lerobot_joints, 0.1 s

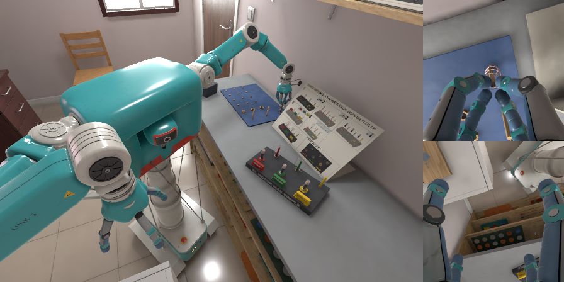R joints 82 70 -43 124 114 -109 -12, 339 -248 324, 0 0 -100, 0 100 0, 126, tips 0 -73 123, 72 0 123, 0 72 123, -72 0 123. L joints 12 111 -62 74 -42 45 -43, 247 773 90, 15 6 -99, 99 2 15, 11, tips 0 13 123, 12 0 123, 0 -12 123, -12 0 123. Torso joints 426. Base. Camera 577 -288 745, -46 55 -70, 76 65 2
{"right_j1.pos": 81.6, "right_j2.pos": 69.7, "right_j3.pos": -42.7, "right_j4.pos": 124.1, "right_j5.pos": 113.6, "right_j6.pos": -108.8, "right_j7.pos": -12.3, "right_grip.pos": 100, "right_thumb_x.pos": 0.0, "right_thumb_y.pos": -72.6, "right_thumb_z.pos": 123.2, "right_index_x.pos": 72.4, "right_index_y.pos": 0.0, "right_index_z.pos": 123.3, "right_middle_x.pos": 0.0, "right_middle_y.pos": 72.4, "right_middle_z.pos": 123.3, "right_ring_x.pos": -72.4, "right_ring_y.pos": 0.0, "right_ring_z.pos": 123.3, "left_j1.pos": 12.3, "left_j2.pos": 111.3, "left_j3.pos": -62.0, "left_j4.pos": 73.6, "left_j5.pos": -42.1, "left_j6.pos": 45.0, "left_j7.pos": -43.2, "left_grip.pos": 9, "left_thumb_x.pos": 0.0, "left_thumb_y.pos": 12.5, "left_thumb_z.pos": 123.1, "left_index_x.pos": 12.3, "left_index_y.pos": 0.0, "left_index_z.pos": 122.9, "left_middle_x.pos": 0.0, "left_middle_y.pos": -12.0, "left_middle_z.pos": 123.1, "left_ring_x.pos": -12.2, "left_ring_y.pos": 0.0, "left_ring_z.pos": 123.0, "t1.pos": 426.2, "forward.pos": 0.0, "left.pos": 0.0, "turn_left.pos": 0.0}

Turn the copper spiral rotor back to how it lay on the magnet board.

{"right_j1.pos": 81.6, "right_j2.pos": 69.7, "right_j3.pos": -42.7, "right_j4.pos": 124.1, "right_j5.pos": 113.6, "right_j6.pos": -108.8, "right_j7.pos": -12.3, "right_grip.pos": 100, "right_thumb_x.pos": 0.0, "right_thumb_y.pos": -72.5, "right_thumb_z.pos": 123.2, "right_index_x.pos": 72.3, "right_index_y.pos": 0.0, "right_index_z.pos": 123.3, "right_middle_x.pos": 0.0, "right_middle_y.pos": 72.3, "right_middle_z.pos": 123.3, "right_ring_x.pos": -72.3, "right_ring_y.pos": 0.0, "right_ring_z.pos": 123.3, "left_j1.pos": 12.2, "left_j2.pos": 111.4, "left_j3.pos": -61.9, "left_j4.pos": 73.7, "left_j5.pos": -42.3, "left_j6.pos": 44.8, "left_j7.pos": -42.3, "left_grip.pos": 11, "left_thumb_x.pos": 0.0, "left_thumb_y.pos": 14.0, "left_thumb_z.pos": 123.5, "left_index_x.pos": 13.3, "left_index_y.pos": 0.0, "left_index_z.pos": 123.3, "left_middle_x.pos": 0.0, "left_middle_y.pos": -13.2, "left_middle_z.pos": 123.3, "left_ring_x.pos": -13.2, "left_ring_y.pos": 0.0, "left_ring_z.pos": 123.4, "t1.pos": 426.2, "forward.pos": 0.0, "left.pos": 0.0, "turn_left.pos": 0.0}
